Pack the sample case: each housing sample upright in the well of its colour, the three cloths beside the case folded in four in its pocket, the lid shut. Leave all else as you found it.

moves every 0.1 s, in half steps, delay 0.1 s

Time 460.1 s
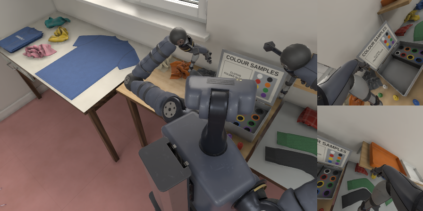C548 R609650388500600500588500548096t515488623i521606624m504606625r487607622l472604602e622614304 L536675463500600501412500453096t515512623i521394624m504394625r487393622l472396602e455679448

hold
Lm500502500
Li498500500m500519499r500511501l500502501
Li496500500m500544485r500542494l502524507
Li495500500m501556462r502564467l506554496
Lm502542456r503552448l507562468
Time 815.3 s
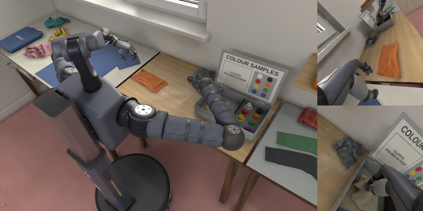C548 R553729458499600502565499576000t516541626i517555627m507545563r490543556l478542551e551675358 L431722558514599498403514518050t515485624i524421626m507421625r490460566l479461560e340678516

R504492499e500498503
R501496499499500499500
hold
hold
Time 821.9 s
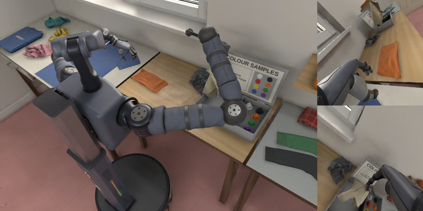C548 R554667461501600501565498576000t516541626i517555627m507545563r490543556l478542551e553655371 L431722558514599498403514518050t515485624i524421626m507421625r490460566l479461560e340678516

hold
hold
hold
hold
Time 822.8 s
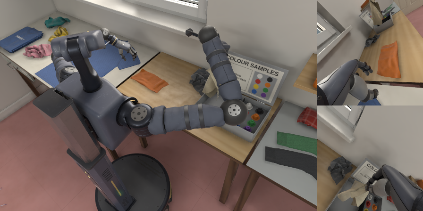C548 R554667461501600501565498576000t516541626i517555627m507545563r490543556l478542551e553655371 L431722558514599498403514518050t515485624i524421626m507421625r490460566l479461560e340678516

hold
hold
hold
R497498503 L501500499
R494496506 L503500494500502500500
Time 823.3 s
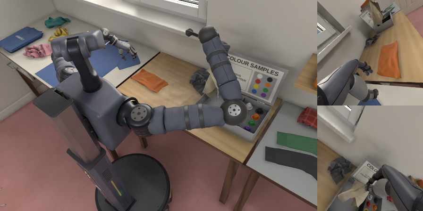C548 R554667462501600501565498576000t516541626i517555627m507545563r490543556l478542551e553655371 L431722558514599498403514518050t515485624i524421626m507421625r490460566l479461560e340678516

R489494511 L507500490
R483492517 L508500486499502501500
R479490524 L510500482500502503500
R476490527 L511498480501504501500
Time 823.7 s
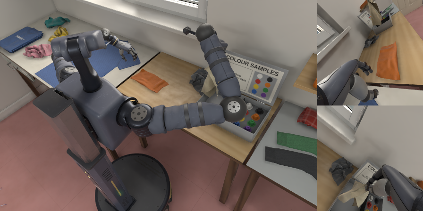C548 R551666464501600501565498576000t516541626i517555627m507545563r490543556l478542551e553654374 L432722555513599497403513519050t515485624i524421626m507421625r490460566l479461560e341679517

R475492526 L511498480500504500500
R475494526 L513500479500504500500
R475494526 L513500479
R476494527 L513500479500502503500
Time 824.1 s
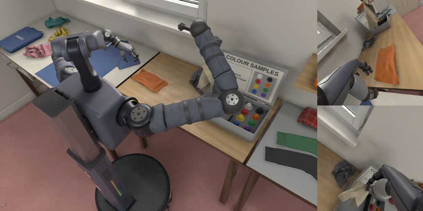C548 R546664470501600501565499576000t516541626i517555627m507545563r490543556l478542551e552652381 L435722551512599498403512522050t515485624i524421626m507421625r490460566l479461560e341679517

R476496527 L510500479500504503500
R475498526e495488528 L513500479
R475498526e493488530 L513500479501504501500
R473498527e493490530 L513498479
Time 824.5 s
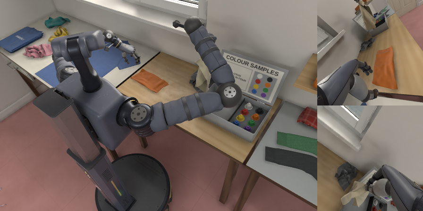C548 R541664476501600501565499576000t516541626i517555627m507545563r490543556l478542551e552650388 L437723546511599498403511524050t515485624i524421626m507421625r490460566l479461560e341679517

R475502529 L513498479499504501500
R473504530 L511500480499504501500
R473506530 L513500479501504501500e503494503
R472506531 L513500479501502501500
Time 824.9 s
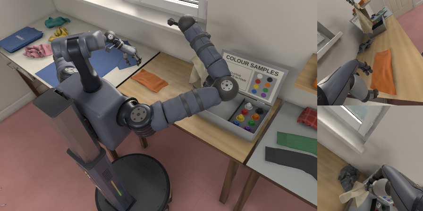C548 R535664482501600501565499576000t516541626i517555627m507545563r490543556l478542551e550649394 L440722542509600497404510526050t515485624i524421626m507421625r490460566l479461560e342679518

R472506531 L513498479501502501500
R473508530 L513500479499504501500
R475510529 L511500480499504501500
R475510526 L513500479501504501500
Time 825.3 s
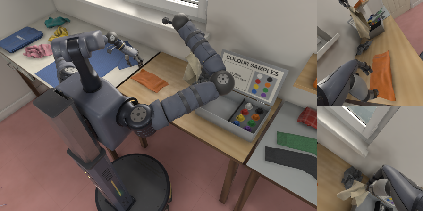C548 R529666489502600501565499576000t516541626i517555627m507545563r490543556l478542551e547648403 L443722537508600497405508529050t515485624i524421626m507421625r490460566l479461560e344679518

R475512520 L513498479501504501500
R476512516 L513498479
R476514510 L513500479500502503500
R476514504 L513500479500504503500
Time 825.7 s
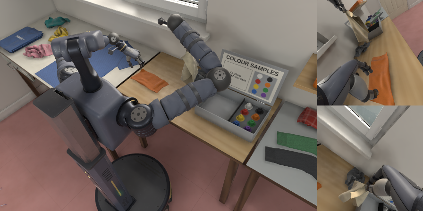C548 R524668493502600501565498576000t516541626i517555627m507545563r490543556l478542551e546648407 L445722533507600498405507531050t515485624i524421626m507421625r490460566l479461560e345679519

R473518499 L511500480
R472522495e500504503 L511500480500502500500
R472524492e501502499 L513502479501502501500
R473524488 L513502479501504501500
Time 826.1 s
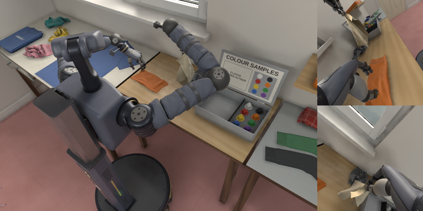C548 R518673492502600501565498576000t516541626i517555627m507545563r490543556l478542551e545649409 L447722529506600498406506533050t515485624i524421626m507421625r490460566l479461560e347680520

R476522485500498500500 L513502479
R479522482500496500500 L513502479500502500500
R479522479500496500500 L513502479501502501500
R480520478499496501500 L513502479500502503500
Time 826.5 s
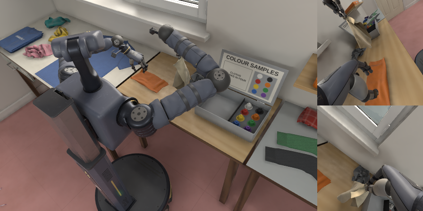C548 R513678489502600501563498577000t516541626i517555627m507545563r490543556l478542551e546652408 L450723524505600499406505535050t515485624i524421626m507421625r490460566l479461560e349681521

R483520475499496501500 L513502479
R481520473500496500500 L511504480500504500500
R481520473500496500500 L511504480501504501500
R481520473500496500500 L513504479
